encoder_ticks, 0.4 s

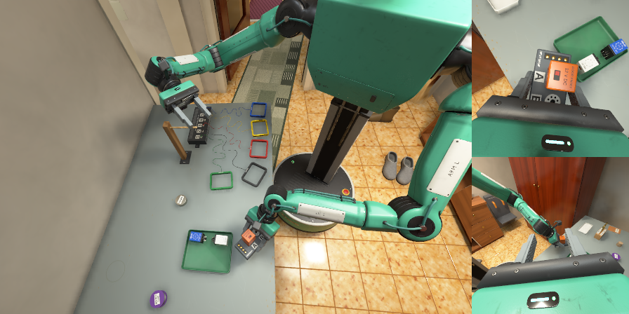R joints 19 56 -1 110 -57 73 -62, 523 -297 462, 18 94 -29, 98 -15 15, 56. L joints 45 13 -75 84 10 -71 -113, 652 -22 97, 63 -3 -77, -10 -99 -4, 65. Torso joints 804. Camera 759 97 922, -36 -40 -84, -63 77 -10
2265,2684,2037,3296,1400,2883,1345,56,2564,2191,1191,2999,2158,1238,757,65,804

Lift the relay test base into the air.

2409,2576,1830,3196,1282,2977,1225,56,2601,2263,1129,3079,2209,1373,593,55,804
